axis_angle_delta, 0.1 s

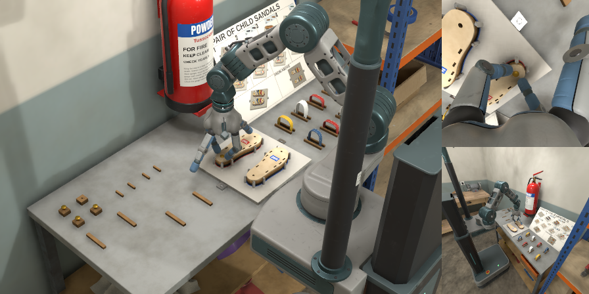R 460 -61 57, 0 0 -100, 100 -1 0, 20, tips 0 -20 158, 119 0 142, 0 19 158, -117 0 143. Base. Camera -504 1022 1263, 52 -58 -63, -74 -67 0

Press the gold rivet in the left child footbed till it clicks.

position: -0.6 0.0 0.8; rotation: 0.02 -0.06 -1.00 0.5; gripper: 2.9; thumb: 0.0 -0.5 0.0; index: 0.3 0.0 -0.3; middle: 0.0 0.5 0.0; ring: -0.6 0.0 -0.5
base: 0.0 0.0 0.0
